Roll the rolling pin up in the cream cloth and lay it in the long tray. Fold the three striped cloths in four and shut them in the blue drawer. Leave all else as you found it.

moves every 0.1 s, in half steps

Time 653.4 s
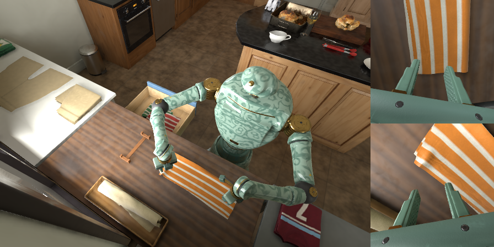C554 R476748352500600500591500542042e466702423 L553746317488599512579502561042e631710310

R514500494500464500500 L491504530494520500500
R514500494499462501500 L490504529493520499500
R515500492499462501500 L490502529493520499500
R515500492500464500500 L490502529496520499500
R517500491500464500500 L491502527496520499500
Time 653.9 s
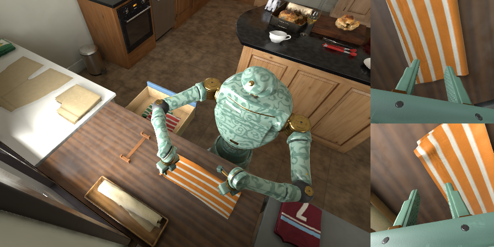C554 R480748350500600500574500567042e467700421 L550747324491599508588504546042e626709311

R517500491500464500500 L488504527494520500500
R515500492500462500500 L488504527494520500500
R515500492500462500500 L488504527494520500500
R517500491500464500500 L488504527496520499500
R517500491500464500500 L487504529496522499500
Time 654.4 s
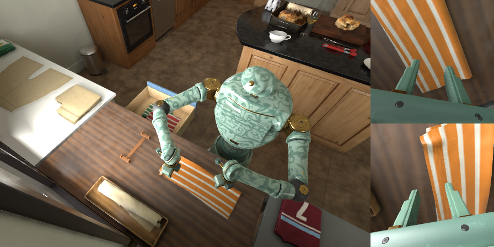C554 R484749347500600500543500590042e468699418 L547749332493600505596506527042e621707312

R517500491500464500500 L488506530497522497500
R517502491500462500500 L488506530499522499500e476504508
R517502491500462500500 L485506530499522499500e476506508
R517500491500464500500 L485506530499522499500
R518500492500464500500 L487506532499522499500
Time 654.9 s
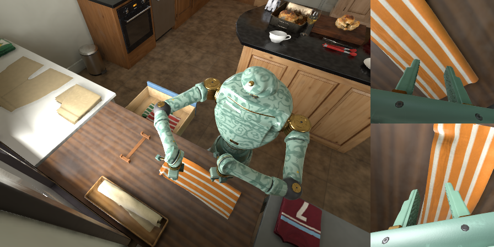C554 R489749344500600500510500599042e470698414 L543751340495600504600505506042e614707314

R518500492500464500500 L485506530497522500500
R519502491500464500500 L485508530497522500500
R518502489499464499500 L485510530499522499500
R521502489500462500500 L485510530499522499500
R521504489499462501500 L484512529499522499500
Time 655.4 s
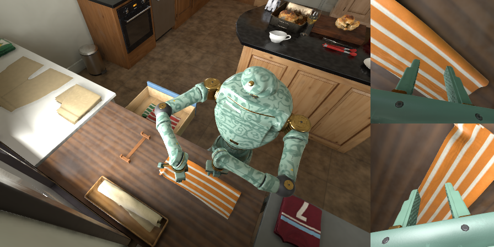C554 R494750342500600500475500597042e472696411 L539754348497600503599503486042e608707316

R522504488499462501503 L485512527499522499500
R524504489500464500500 L485514527499522499500
R525504488500464500500 L485518527497522500500
R526504486500464500500 L484520526497522500500
R528506485500462500500 L485520525499522499500
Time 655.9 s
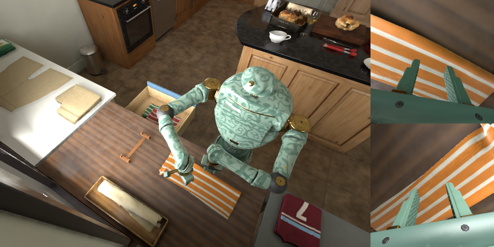C554 R500752338500600500444500583045e475696407 L535758355498600501594502466042e601707320

R529508483500462500500 L485522522497522497500e478512518
R531508485500464500503e516508480 L487526520497522497500
R536514482500464500500 L487538520499522499500
R539524479500464500500 L488554519500520500500
R535524480500472500500 L492554512499514501500
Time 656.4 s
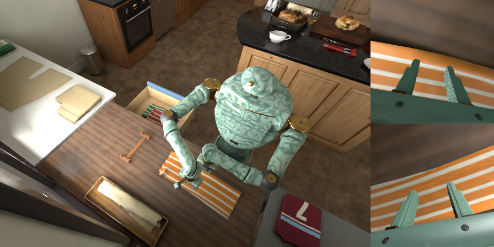C554 R509756333500600500420500560049e480697400 L531769360500600500585500448042e595712325

R528522488499480499500 L493546507499510501500
R515512495 L496526504
R504504498
R501498499499500501500
hold
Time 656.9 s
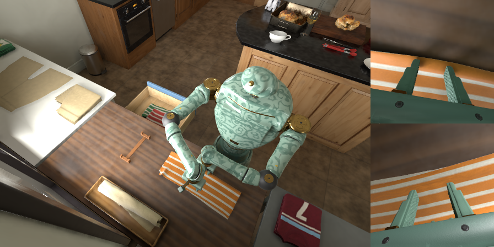C554 R512759332500600500416500554048e482699398 L530774360500600499584500446042e595715326

hold
L501504501
L501510501501500499500
L501512501
L500508500
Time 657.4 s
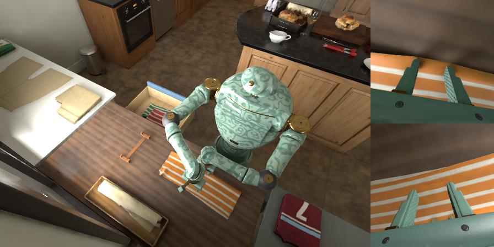C554 R512759332500600499416500554048e482699398 L530776360500600500584500446042e595716326

L500504500
L501504501
L501506501
L501506501500500500493
hold
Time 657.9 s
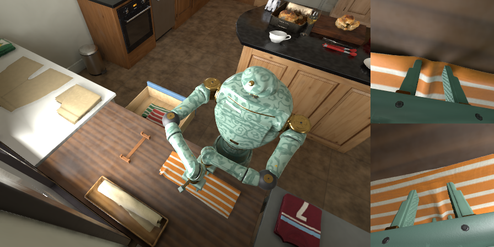C554 R512759332500600499416500554048e482699398 L530777360500600500584500446035e595717326

hold
hold
L501506501500500500495
hold
L501506501501500499494
L501504501
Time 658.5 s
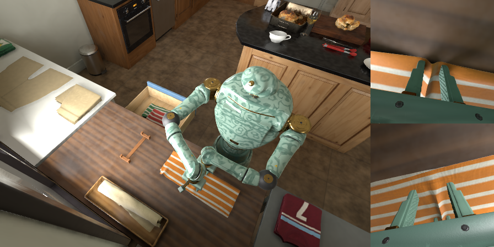C554 R512759332500600499416500554048e482699398 L530777360500600500584500446025e595717326

L500504500500500500494
hold
L503506500500500500494
hold
L501504501500500500495
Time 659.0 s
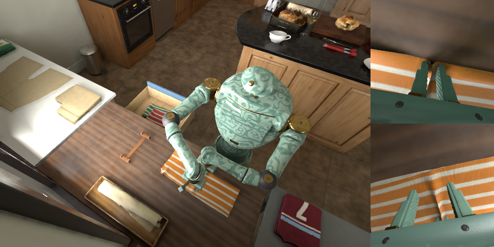C554 R512759332500600499416500554048e482699398 L530777360500600500584500446015e595716326

hold
L501504501501500499494
L501506501501500499494
hold
L500504500
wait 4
L501506501
hold
L501504501
